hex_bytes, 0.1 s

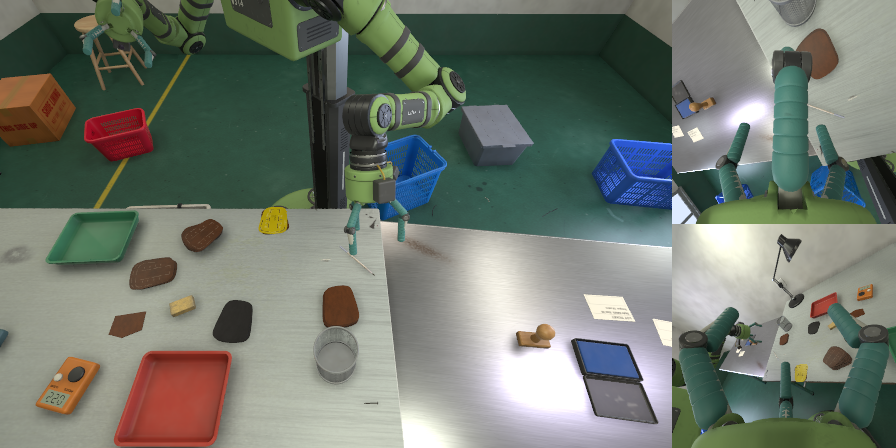R -421 274 642, 32 7 -95, -95 11 -31, 102. L 66 499 337, 7 87 -48, -99 12 7, 102. Camera 681, 0 80 60, 100 0 0

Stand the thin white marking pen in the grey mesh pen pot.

8008008008008008000037867F38227F47A3852000
